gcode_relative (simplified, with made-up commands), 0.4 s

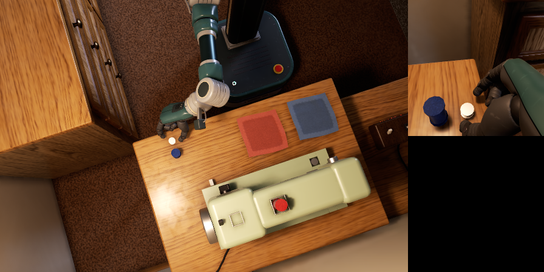R 366 -442 26, 47 -27 -84, -47 -88 2, 25, tips 15 19 125, 15 75 126, 6 44 74, -10 40 66, -21 39 59. Camera 552 -387 1120, -14 4 -99, 32 95 -1

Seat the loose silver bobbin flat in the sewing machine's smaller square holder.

G91 G1 X3.1 Y-1.7 Z-3.5 A0.0 B0.0 C0.0 S17.6
M100 (thumb) 0.2 4.6 -0.3
M100 (index) 0.2 -4.5 -0.5
M100 (middle) 0.0 -0.1 -1.1
M100 (little) -0.1 0.0 -1.0
